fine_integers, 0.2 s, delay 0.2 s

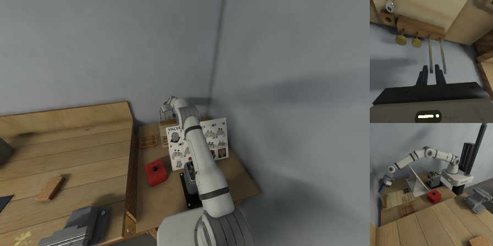R 931 113 171, 63 30 -72, -44 90 -1, 18. Base. Camera 7 132 785, 75 -16 -64, -21 -98 0
93052,11339,17054,-5377,23234,2073,1760,0,0,0

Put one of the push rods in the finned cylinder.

93053,11324,17051,-5382,23237,2067,42,9,0,1
